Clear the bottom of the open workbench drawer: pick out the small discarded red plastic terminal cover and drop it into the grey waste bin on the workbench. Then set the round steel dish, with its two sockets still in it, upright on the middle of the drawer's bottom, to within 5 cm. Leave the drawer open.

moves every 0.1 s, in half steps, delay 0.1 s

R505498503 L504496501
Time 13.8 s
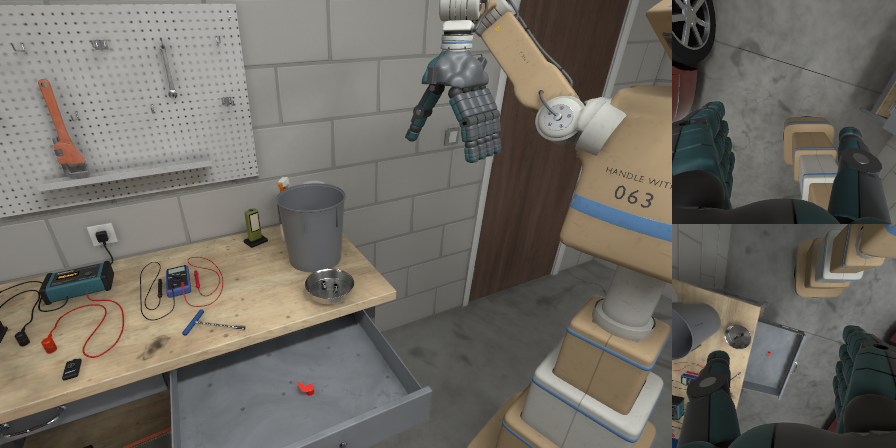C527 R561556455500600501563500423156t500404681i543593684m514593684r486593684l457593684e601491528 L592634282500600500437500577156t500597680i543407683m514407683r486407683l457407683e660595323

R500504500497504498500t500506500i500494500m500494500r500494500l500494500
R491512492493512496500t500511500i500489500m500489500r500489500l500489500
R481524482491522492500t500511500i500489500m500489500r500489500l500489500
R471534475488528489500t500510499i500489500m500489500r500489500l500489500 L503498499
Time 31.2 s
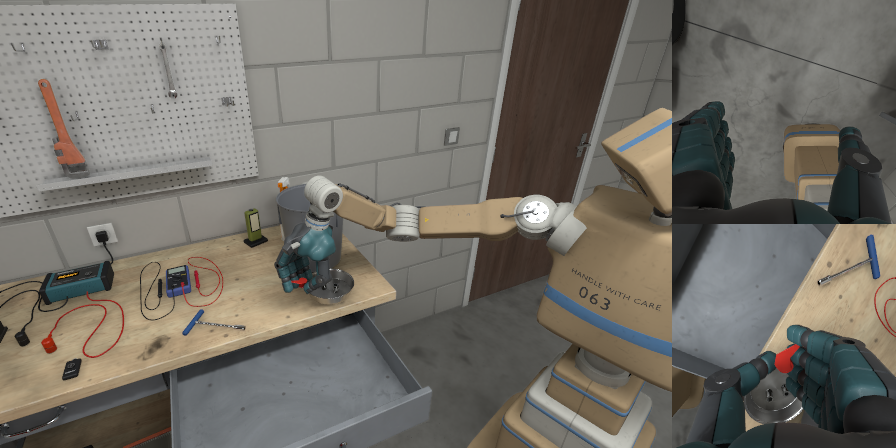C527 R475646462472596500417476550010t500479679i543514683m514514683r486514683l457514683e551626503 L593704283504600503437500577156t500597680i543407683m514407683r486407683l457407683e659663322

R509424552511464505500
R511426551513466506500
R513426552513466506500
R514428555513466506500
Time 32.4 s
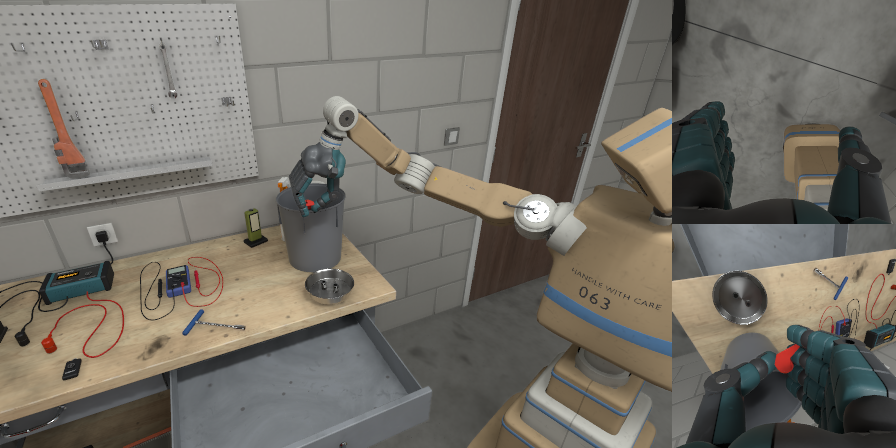C527 R479607497464593502410466473010t500479679i543514683m514514683r486514683l457514683e562597522 L593704283504600503437500577156t500597680i543407683m514407683r486407683l457407683e659663322

R507476568517474500500
R507484568516474498500
R506490567517476497500
R505496564517478497500
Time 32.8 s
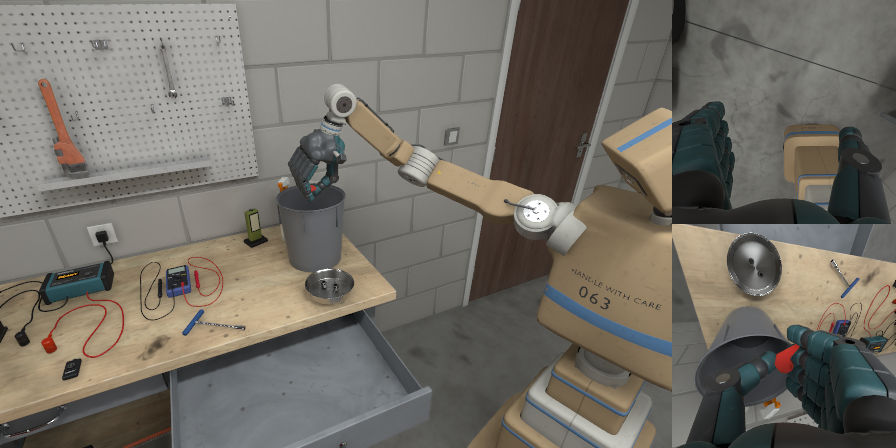C527 R479602513465593506418473449010t500479679i543514683m514514683r486514683l457514683e565593524 L593704283504600503437500577156t500597680i543407683m514407683r486407683l457407683e659663322

R504500555514478497500
R505502547511484498500
R506502533508488498500
R508500517
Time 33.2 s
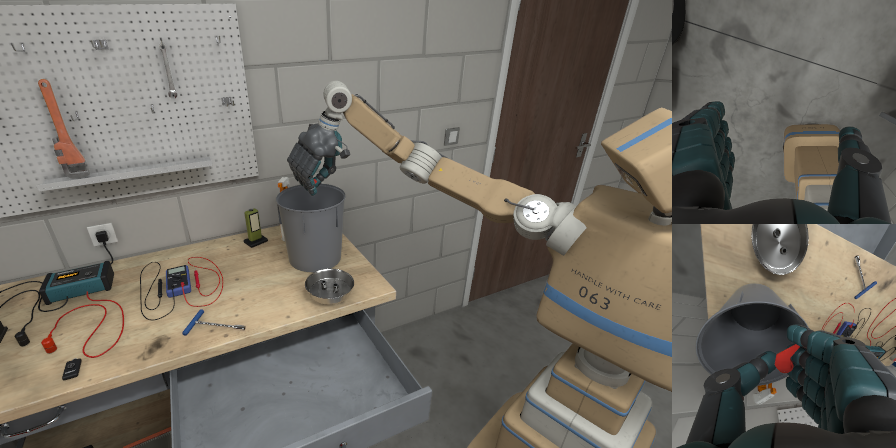C527 R479602523466594508425478438010t500479679i543514683m514514683r486514683l457514683e566591525 L593704283504600503437500577156t500597680i543407683m514407683r486407683l457407683e659663322

hold
hold
hold
Rt500504499m500498499l500498499
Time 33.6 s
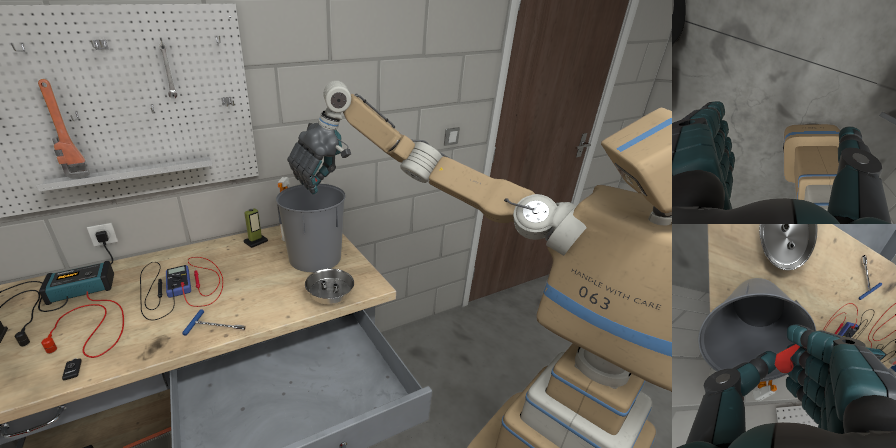C527 R479602524466594509426479436010t500479679i543514683m514514683r486514683l457514683e567591525 L593704283504600503437500577156t500597680i543407683m514407683r486407683l457407683e659663322

Rt500501500i500499500m500499500r500499500l500499500
Rt500499500i500501500m500501500r500501500l500501500
Rt500499500i500502500m500502500r500502500l500502500
Rt500498500i500502500m500502500r500502500l500502500
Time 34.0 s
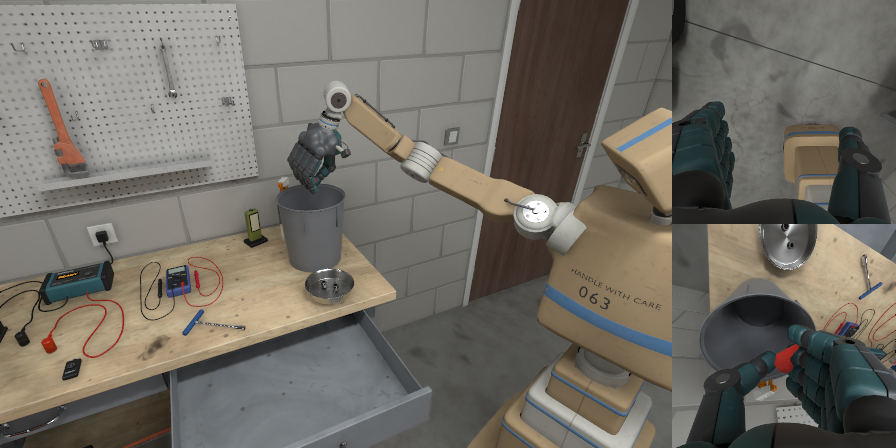C527 R479602524466594509426479436012t500477680i543516683m514516683r486516683l457516683e567591525 L593704283504600502437500577156t500597680i543407683m514407683r486407683l457407683e659663322

Rt500497500i500503500m500503500r500503500l500503500
Rt500494500i500507500m500508500r500508500l500507500
Rt500488500i500513500m500513500r500513500l500513500
Rt500488501i500514501m500516500r500516500l500514501
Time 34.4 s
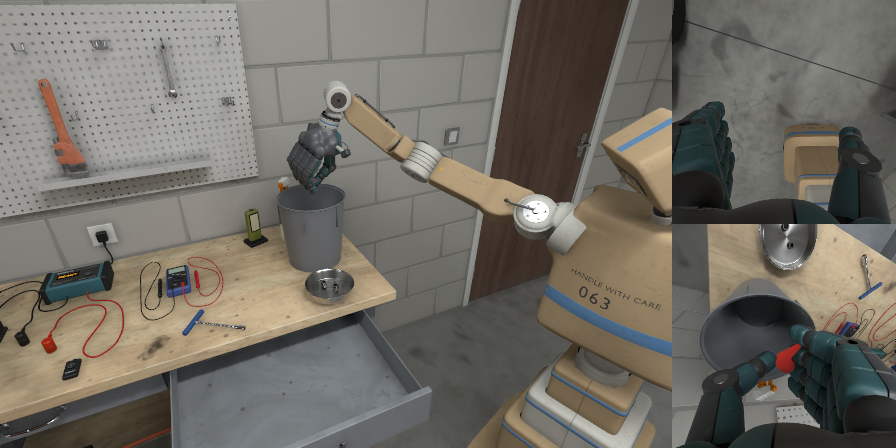C527 R479602524466594509426479436025t500472680i543523683m514523683r486523683l457523683e567591525 L593704283504600503437500577156t500597680i543407683m514407683r486407683l457407683e659663322

Rt500492500i500510500m500517499r500517499l500510500
Rt500495500i500505500m500514499r500514499l500505500
hold
hold
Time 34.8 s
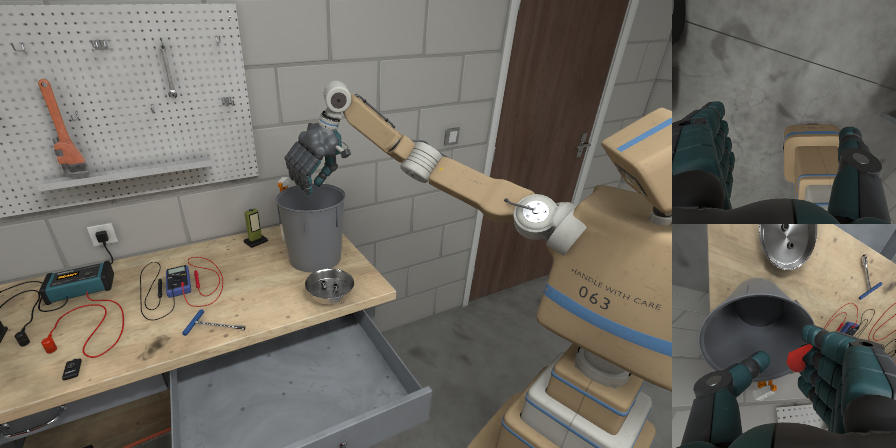C527 R479602524466594509426479436046t500464680i543537683m514537683r486537683l457537683e567591525 L593704283504600503437500577156t500597680i543407683m514407683r486407683l457407683e659663322

Rm500505500r500505500
R507498500m500504500r500504500
Rm500503500r500503500
Rm500502500r500502500
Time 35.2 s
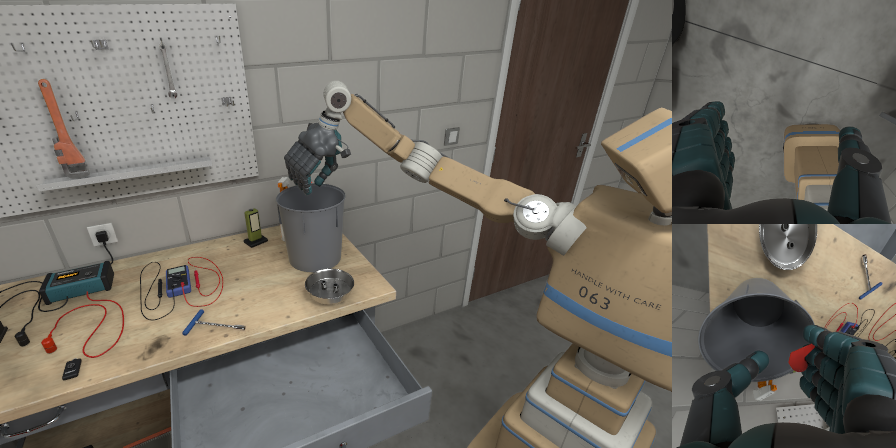C527 R479602524466594509426479436048t500464680i543537683m514537683r486537683l457537683e566591525 L593704283504600503437500577156t500597680i543407683m514407683r486407683l457407683e659663322

Rm500501500r500501500
Rm500501500r500501500
R509500501m500500501r500500501
R509502501
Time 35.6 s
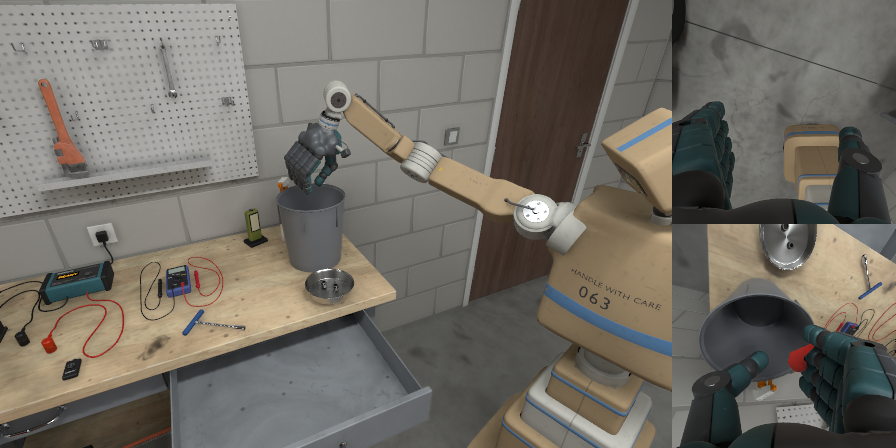C527 R479602524466594509426479436046t500464680i543536683m514536683r486536683l457536683e566591525 L593704283504600503437500577156t500597680i543407683m514407683r486407683l457407683e659663322

Rm500500501r500500501
hold
Rm500499500r500499500
hold
R509496508496504502500t500494500i500505500m500507500r500507500l500505500
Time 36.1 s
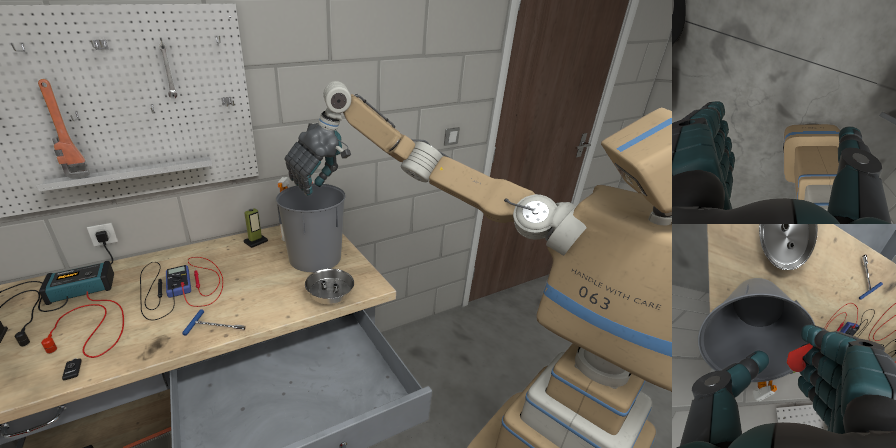C527 R479603524466594509426479436045t500464680i543534684m514534684r486534684l457534684e567591526 L593704283504600503437500577156t500597680i543407683m514407683r486407683l457407683e659663322

R509490526488512504500t500488500i500511500m500514500r500514500l500511500
R509488540481516504500t500483500i500515500m500521499r500521499l500515500
R510490543477518502500t500481500i500517500m500525498r500525498l500517500
R511492541477518502500t500483500i500513500m500526498r500526498l500513500
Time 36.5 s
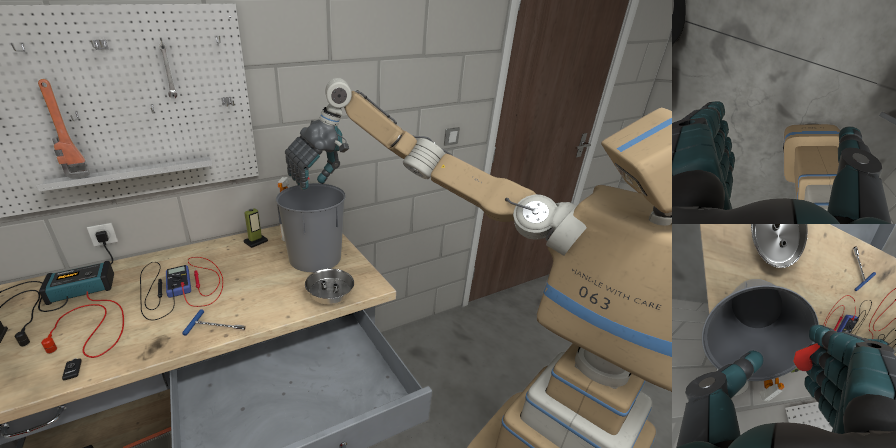C527 R479600532465594499419469450082t500448680i543555683m514555683r486555683l457555683e568589526 L593704283504600503437500577156t500597680i543407683m514407683r486407683l457407683e659663322

R512494539477518502500i500507500m500521498r500521498l500507500
R513494531484514502500m500515498r500515498
hold
R507498500499502502500m500508499r500508499
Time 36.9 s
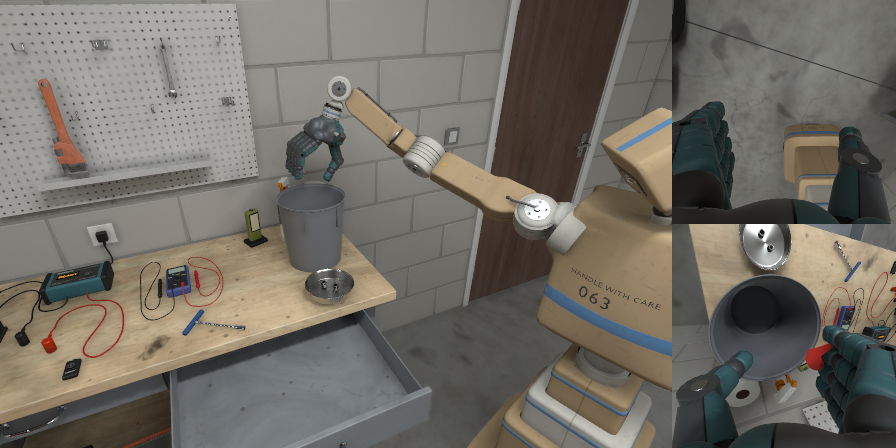C527 R480599537464593493416464460099t500440680i543565683m514565683r486565683l457565683e568587526 L593704283504600503437500577156t500597680i543407683m514407683r486407683l457407683e659663321

Rm500506499r500506499
Rm500505499r500505499
Rm500504499r500504499
Rt500497500i500496501m500496501r500496501l500496501
Rt500489503i500504503m500504503r500504503l500504503
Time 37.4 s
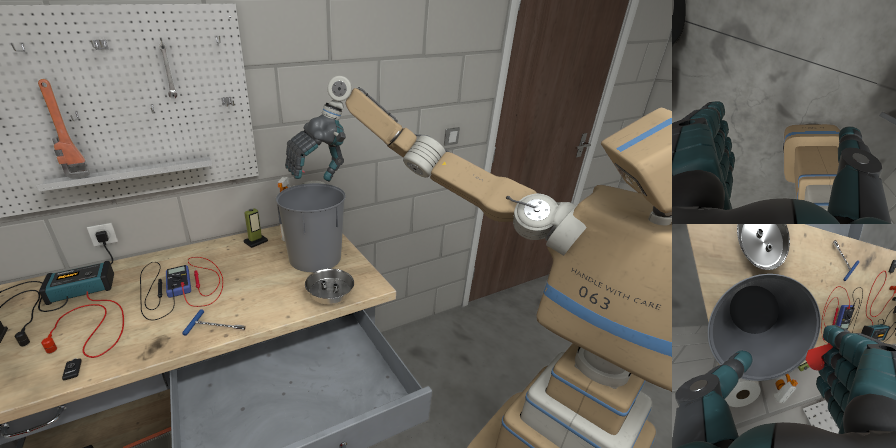C527 R480599537464593492416464460100t500439680i543564683m514564683r486564683l457564683e569587526 L593704283504600502437500577156t500597680i543407683m514407683r486407683l457407683e659663322

Rt500479503i500518503m500515503r500515503l500518503
Rt500470500i500522501m500527500r500527500l500522501
Rt500478499i500522498m500518499r500518499l500522498
Ri500514498l500514498
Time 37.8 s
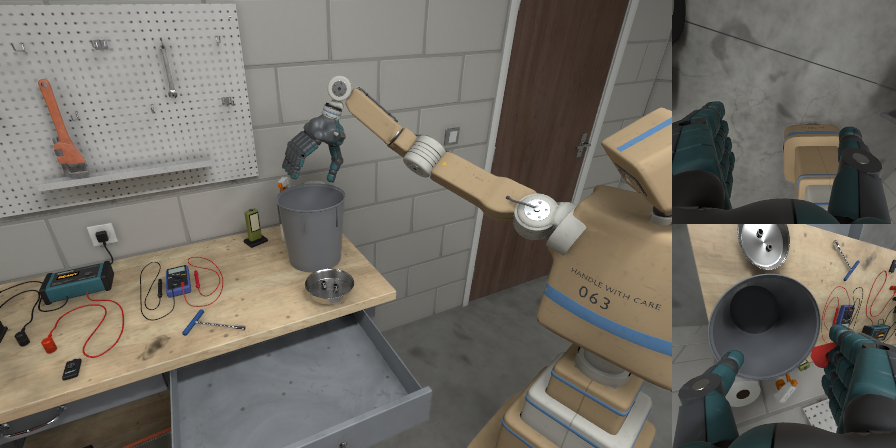C527 R480599537464593493416464460141t500416683i543583685m514583685r486583685l457583685e569587526 L593704283504600503437500577156t500597680i543407683m514407683r486407683l457407683e659663322

Rt500491498m500507499r500507499
Rm500507498r500507498
hold
Rm500504499r500504499
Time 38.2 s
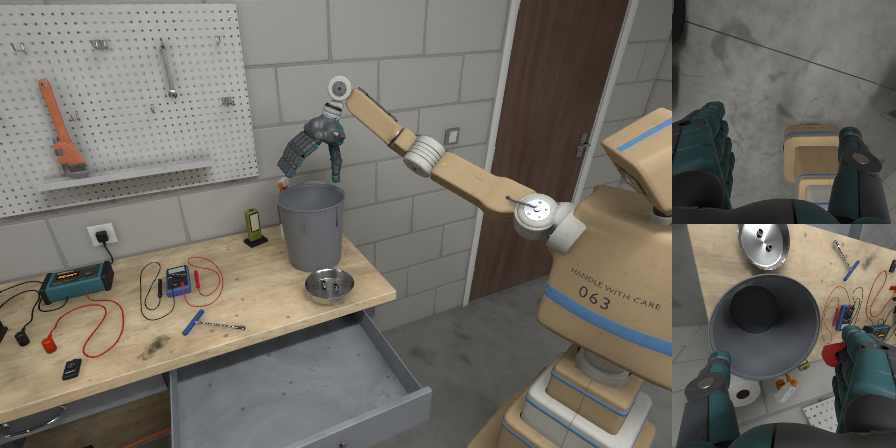C527 R480599537464593493416464460156t500404681i543593683m514593683r486593683l457593683e569587526 L593704283504600503437500577156t500597680i543407683m514407683r486407683l457407683e659663322

hold
hold
Rm500501500r500501500
Rt500505500i500493500m500494500r500494500l500493500
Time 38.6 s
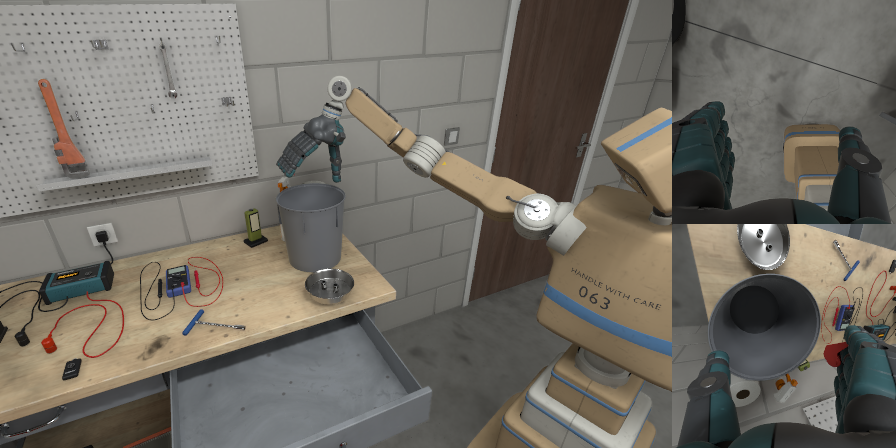C527 R480599537464593493416464460156t500404680i543595683m514595683r486595683l457595683e569587526 L593704283504600503437500577156t500597680i543407683m514407683r486407683l457407683e659663322

Rt500511500i500488500m500488500r500488500l500488500
Rt500511499i500488500m500488500r500491500l500488500
Rt500510499i500488500m500502500r500504500l500488500
Rt500509499i500495500m500506500l500495500
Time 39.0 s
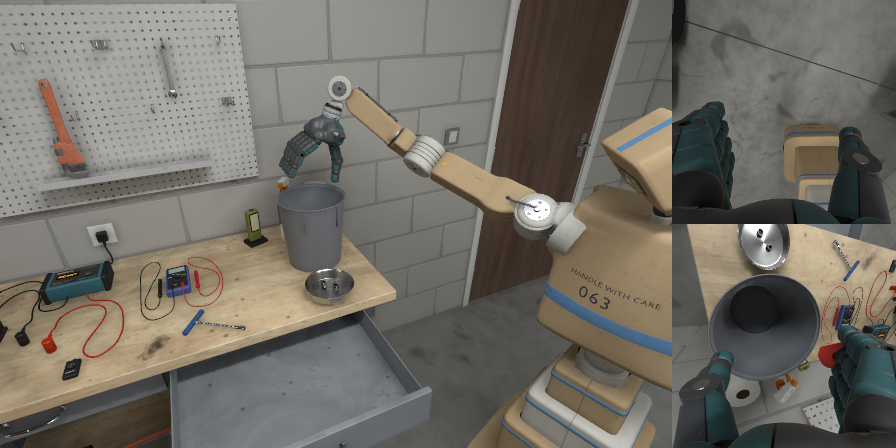C527 R480599537464593493416464460142t500415681i543583684m514583684r486583684l457583684e569587526 L593704283504600503437500578156t500597680i543407683m514407683r486407683l457407683e659663322

Rt500504500
Rt500504500i500496500l500496500
Ri500492500l500492500
Rt500501500i500500499m500500499r500500499l500500499
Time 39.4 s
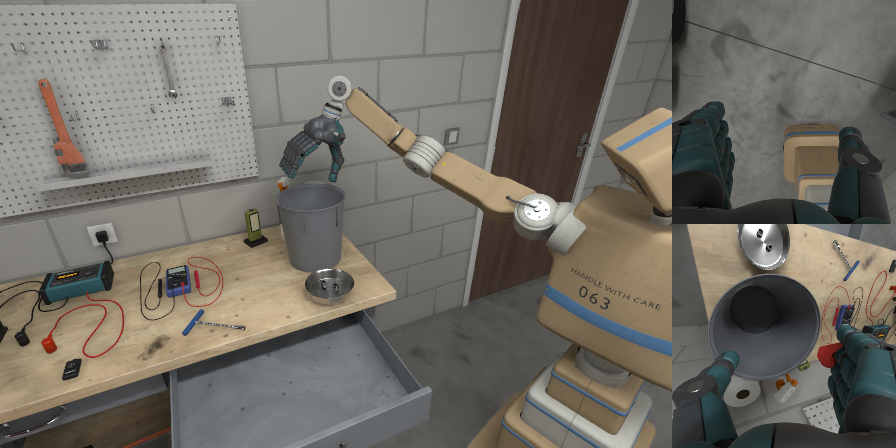C527 R480599537464593493416464460139t500420681i543585684m514585684r486585684l457585684e569587526 L593704283504600503437500577156t500597680i543407683m514407683r486407683l457407683e659663322

Rt500503501i500499500m500499500r500499500l500499500
Rt500506502i500498501m500498501r500498501l500498501
Rt500508502i500497501m500497501r500497501l500497501
Rt500507501i500497501m500497501r500497501l500497501
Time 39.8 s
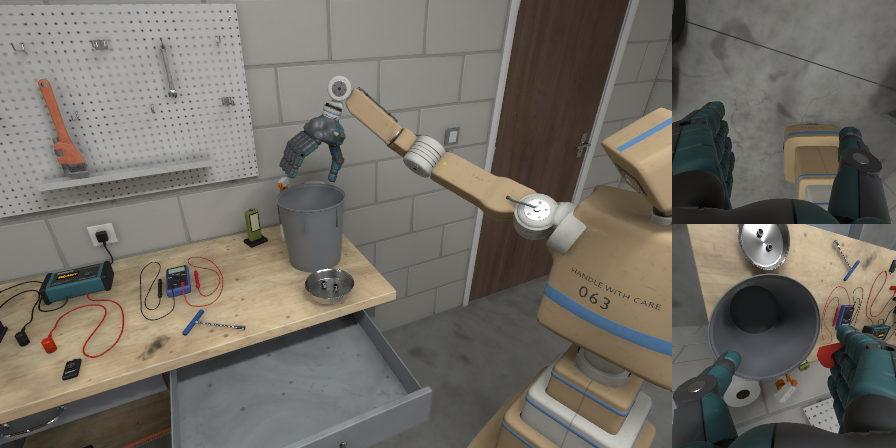C527 R480599537464593493416464460132t500425682i543583685m514583685r486583685l457583685e569587526 L593704283504600503437500577156t500597680i543407683m514407683r486407683l457407683e659663322

hold
Rt500504500i500498500m500498500r500498500l500498500
Rt500503500i500498500m500498500r500498500l500498500
Rt500503500i500498500m500498500r500498500l500498500
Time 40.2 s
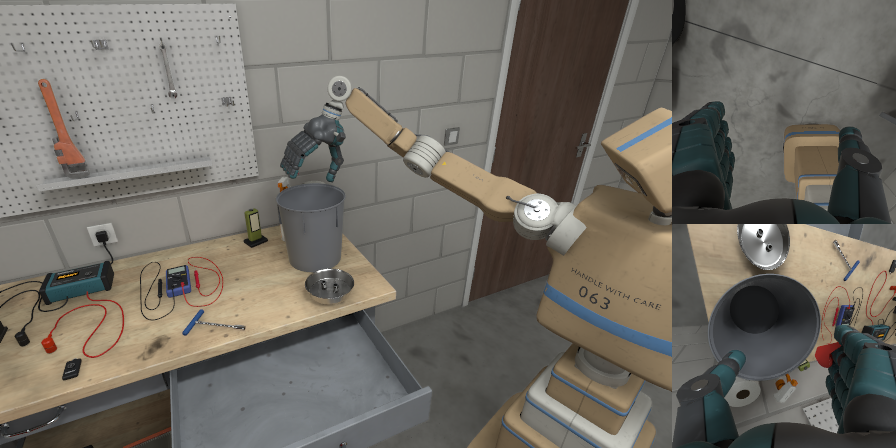C527 R480599537464593493416464460125t500429682i543580685m514580685r486580685l457580685e569587526 L593704283504600503437500577156t500597680i543407683m514407683r486407683l457407683e659663322

Rt500503500i500498500m500498500r500498500l500498500
Rt500503500i500498500m500498500r500498500l500498500
Rt500503500i500498500m500498500r500498500l500498500
Rt500503500i500498500m500498500r500498500l500498500
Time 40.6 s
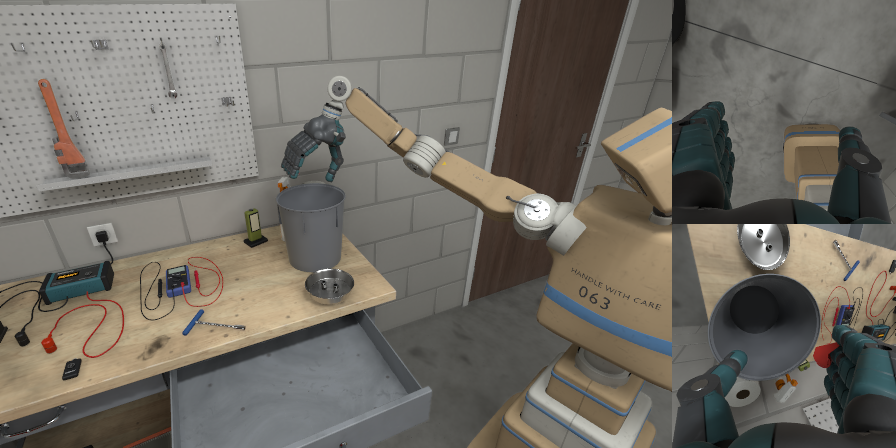C527 R480599537464593493416464460120t500432682i543578685m514578685r486578685l457578685e569587526 L593704283504600503437500577156t500597680i543407683m514407683r486407683l457407683e659663322

Rt500503500l500498500
Rt500489498i500498498m500498498r500498498l500498498
Rm500500498r500500498
Rm500500498r500500498
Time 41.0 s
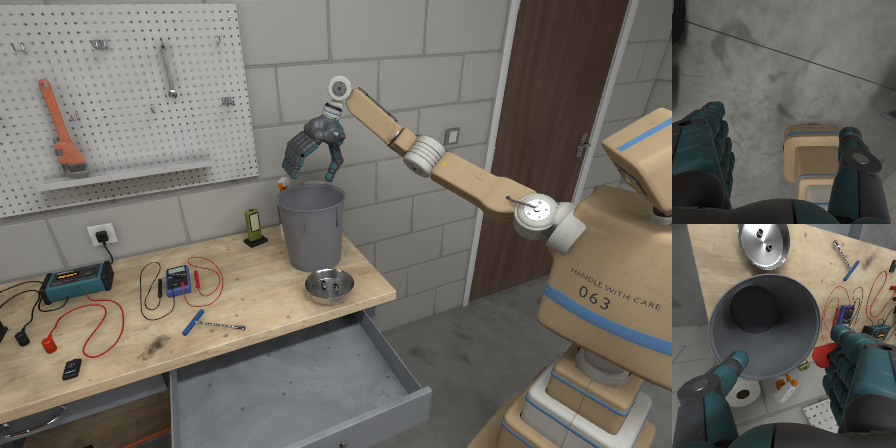C527 R480599537464593493416464460122t500427681i543575684m514575684r486575684l457575684e569587526 L593704283504600503437500577156t500597680i543407683m514407683r486407683l457407683e659663322

Rm500500499r500500499
hold
Rt500503502i500498502m500498501r500498501l500498502
Rt500532509i500480507m500490506r500490506l500480507
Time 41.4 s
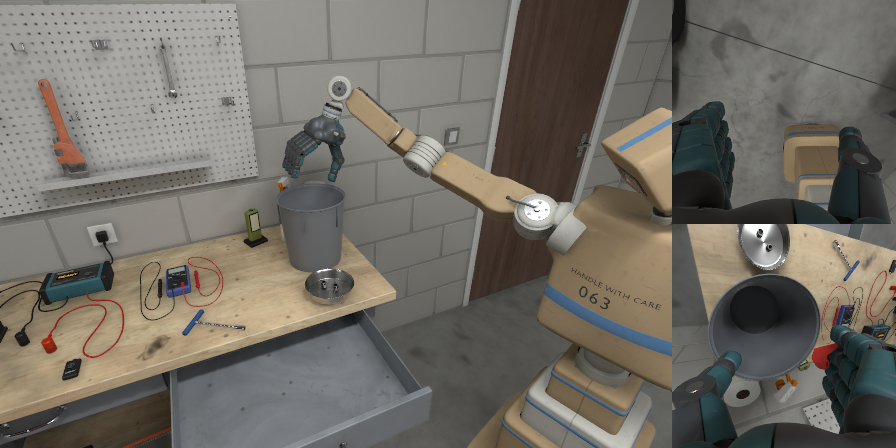C527 R480599537464593493416464460126t500423681i543575683m514575683r486575683l457575683e569587526 L593704283504600503437500577156t500597680i543407683m514407683r486407683l457407683e659663322

Rt500565509i500470512m500468512r500468512l500470512
Rt500593496i500450511m500447510r500447510l500450511
Rt500604473i500457506l500457506
Ri500474501m500474501r500474501l500473501
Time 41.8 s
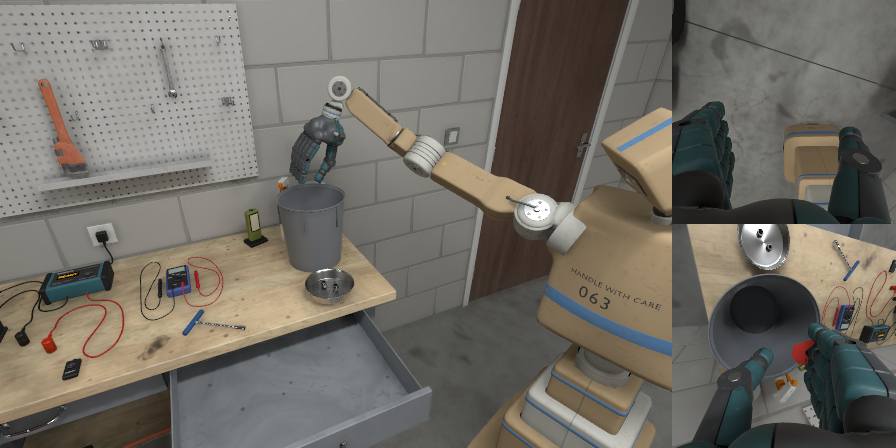C527 R480599537464593493416464460014t500494689i543534697m514534697r486534697l457534697e569587526 L593704283504600503437500577156t500597680i543407683m514407683r486407683l457407683e659663322

Rt500559469i500485499l500487500
Rt500541478i500483499m500484499r500484499l500482499
Rt500528485i500471492m500472492r500472492l500471492
Rt500513491i500466475m500466476r500466476l500465476
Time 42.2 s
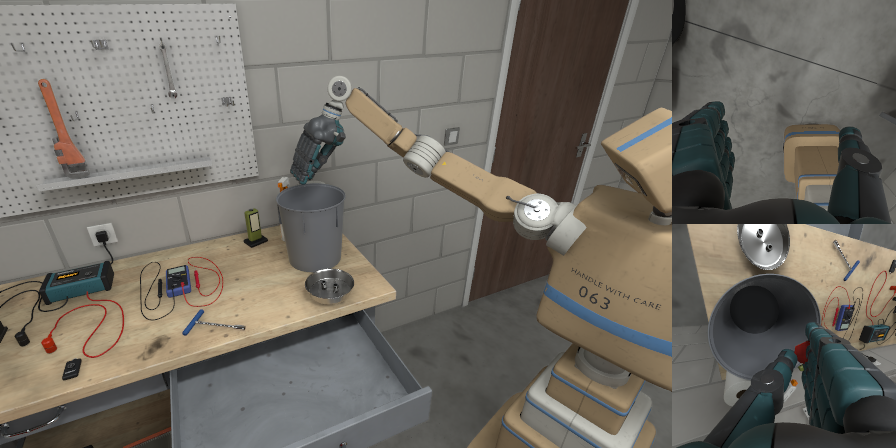C527 R480599537464593493416464460010t500501689i543536696m514536696r486536696l457536696e569587526 L593704283504600503437500577156t500597680i543407683m514407683r486407683l457407683e659663322

Rt500502493i500465456m500465456r500465456l500469456
Rt500502492i500475452m500476453r500476453l500472451
Rt500512490i500483463m500484464l500483463
Rt500512492i500495484m500494483r500494483l500494481
